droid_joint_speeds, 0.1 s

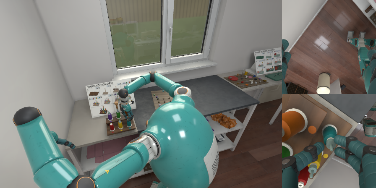R joints 105 48 -77 109 95 -85 -94, 426 -54 104, -4 1 -100, -100 6 4, 16, tips 0 -17 146, 12 16 146, -12 17 147. L joints 67 128 -30 101 -55 105 -79, 316 484 358, 0 0 -100, 0 -100 0, 126, tips 0 75 145, 12 -74 147, -12 -74 147. Torso joints 434. Base. Camera -195 528 892, 52 -65 -56, -80 -60 -6

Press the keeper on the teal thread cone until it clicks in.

[0.04, 0.00, 0.00, 0.07, -0.07, -0.01, 0.08, 0.88, 0.000, 0.000, 0.000, 0.000, 0.000, 0.000, 0.000, 0.000, 0.000, 0.00, 0.00, 0.00, -0.01, 0.00, 0.00, 0.00, 0.00, 0.000, 0.000, 0.000, 0.000, 0.000, 0.000, 0.000, 0.000, 0.000, 0.000, 0.000, 0.000, 0.00]
